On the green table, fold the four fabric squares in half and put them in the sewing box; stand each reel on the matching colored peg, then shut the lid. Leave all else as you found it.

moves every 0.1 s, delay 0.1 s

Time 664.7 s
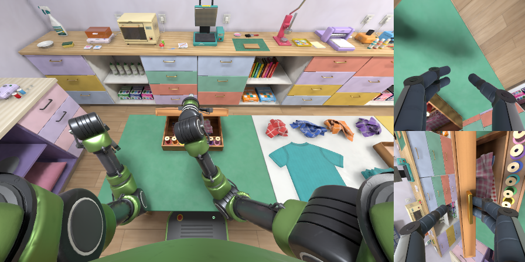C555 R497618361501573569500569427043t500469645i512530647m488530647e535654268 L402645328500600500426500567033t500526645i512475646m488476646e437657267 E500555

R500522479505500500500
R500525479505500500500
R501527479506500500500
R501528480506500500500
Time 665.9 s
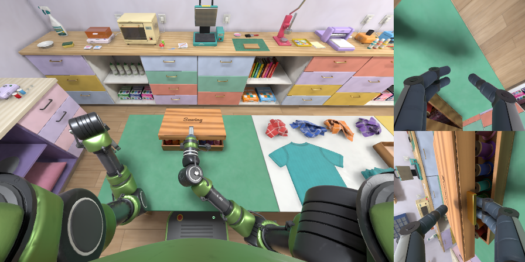C555 R496650343501557582500582443044t500469645i512531647m488531647e563660240 L402645328500600500426500567033t500526645i512475646m488476646e437657267 E500555

R501523495504500500500
R500520496503500500500i500498500m500498500
R500516497503500501500
R500513498503500501500
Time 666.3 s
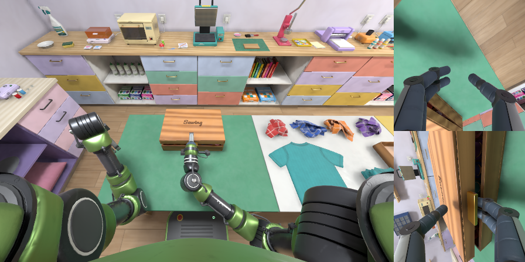C555 R496657342501553585500585447044t500469645i512531647m488531647e566659238 L402645328500600500426500567033t500526645i512475646m488476646e437657267 E500555

R501511498i500497500
R501509499502500500500m500497500
R501508499
R500507499i500497500
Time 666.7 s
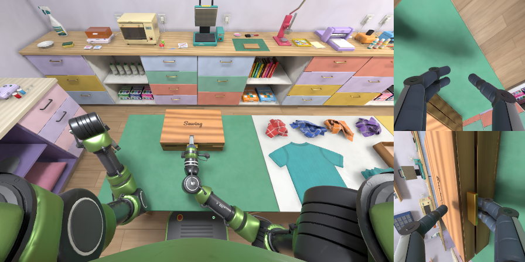C555 R496661341500551586500586449044t500469645i512531647m488530647e568659237 L402645328500600500426500567033t500526645i512475646m488476646e437657267 E500555

R500506500501500500500
hold
Rm500500499
R501501500i500501500m500502500
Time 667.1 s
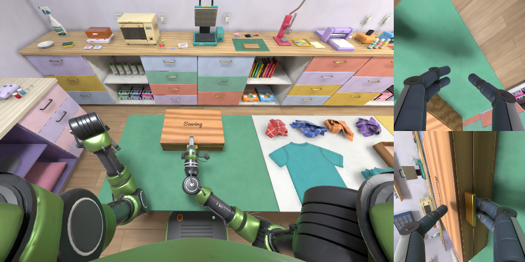C555 R496663341501550587500587450041t500469645i512527646m488527646e568659237 L402645328500600500426500567033t500526645i512475646m488476646e437657267 E500555

Ri500502500
Ri500503500
Rt500496501i500507501m500507501
R501502496t500492500i500513500m500513500
R501503490i500515501m500515501
R501503483m500511500
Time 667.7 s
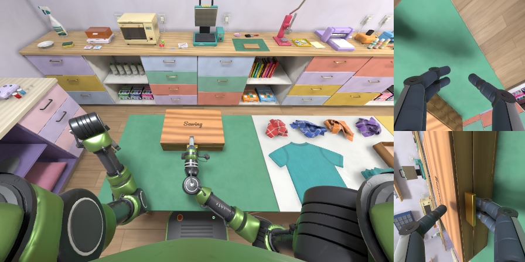C555 R496663340501550587500587450052t500464646i512534646m488534646e569659237 L402645328500600500426500567033t500526645i512475646m488476646e437657267 E500555

R501501478i500503500m500502500
R501500475i500498500m500498500
R502499475i500497500m500497500
R504497476
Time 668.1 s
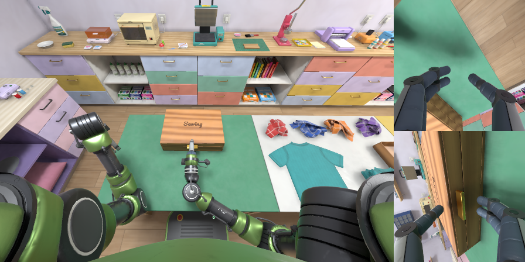C555 R496664333500550587500587450061t500461645i512540647m488539647e573658236 L402645328500600500426500567033t500526645i512475646m488476646e437657267 E500555

R506495477
R507495481i500499500
R506496485
R504497492
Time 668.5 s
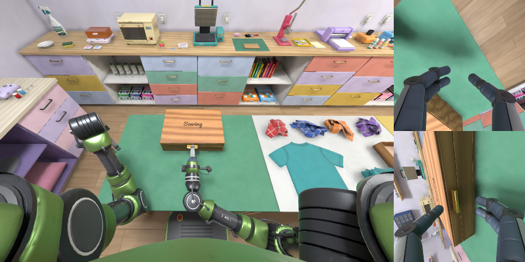C555 R498662325500550587500587450060t500461645i512538647m488538647e578657235 L402645328500600500426500567033t500526645i512475646m488476646e437657267 E500555

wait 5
R500500499
hold
hold
hold
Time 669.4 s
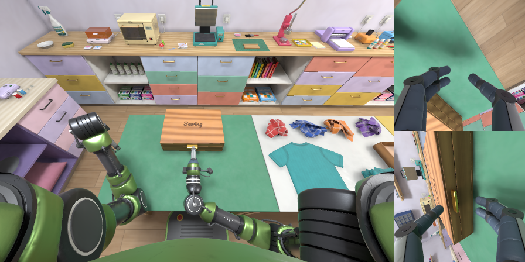C555 R499662324500550587500587450060t500461645i512538647m488538647e579657235 L402645328500600500426500567033t500526645i512475646m488476646e437657267 E500555

B496500500
B484500500
R500499497 B469500499
B456500499
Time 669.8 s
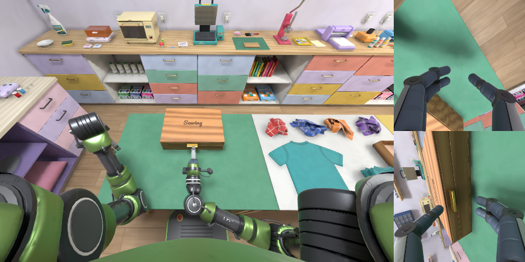C555 R499662322500551586500586449060t500461645i512538647m488538647e579657233 L402646327500600499426500568033t500526645i512475646m488476646e437656264 E500555

B448500499
B447500499
B453500499
B465499499
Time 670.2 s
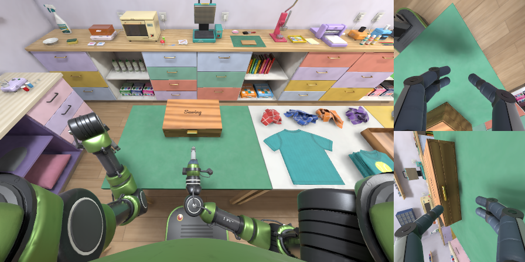C555 R498662324500550587500587450060t500461645i512538647m488538647e579657238 L402645329500600501426500567033t500526645i512475646m488476646e437657269 E500555

B480499500
hold
hold
hold
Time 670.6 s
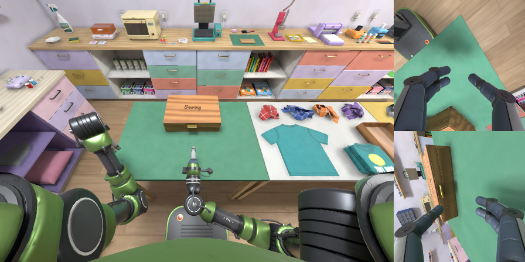C555 R498662324500550587500587450060t500461645i512538647m488538647e578657236 L402645329500600500426500567033t500526645i512475646m488476646e437657267 E500555

hold
hold
hold
hold
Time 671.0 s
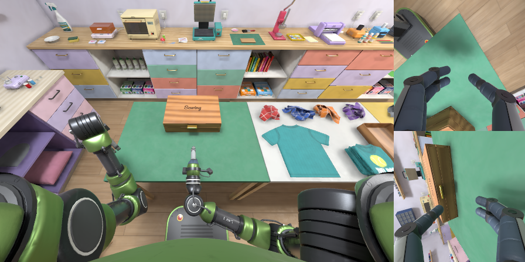C555 R498662324500550587500587450060t500461645i512538647m488538647e579657236 L402645328500600500426500567033t500526645i512475646m488476646e437657267 E500555

hold
hold
hold
hold
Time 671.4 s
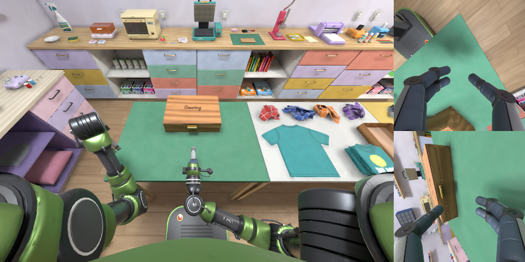C555 R498662324500550587500587450060t500461645i512538647m488538647e579657235 L402645328500600500426500567033t500526645i512475646m488476646e437656267 E500555

hold
hold
hold
hold
